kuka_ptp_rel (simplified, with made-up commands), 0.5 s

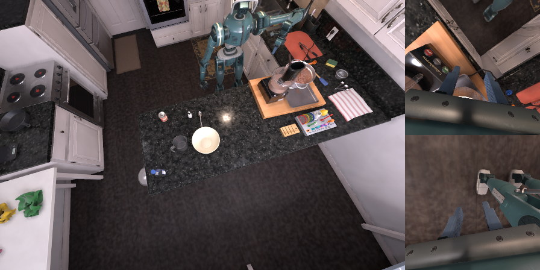R joints 2 26 -114 24 30 19 -113, 3 -334 478, -8 26 -96, -21 94 28, 40. L joints 123 53 -97 110 -64 101 -83, 388 227 1228, 0 0 -100, -63 78 0, 50. Torso joints 485. Base. Camera 1294 -711 2173, -33 6 -94, 30 95 -4

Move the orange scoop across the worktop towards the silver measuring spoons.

R: PTP_REL {A1 0.05, A2 0.15, A3 0.12, A4 0.34, A5 0.04, A6 -0.21, A7 -0.18}
L: PTP_REL {A1 -0.02, A2 0.11, A3 -0.01, A4 0.01, A5 -0.03, A6 0.00, A7 -0.09}
SET_base({forward -2.1, left 21.6, turn_left -0.25})
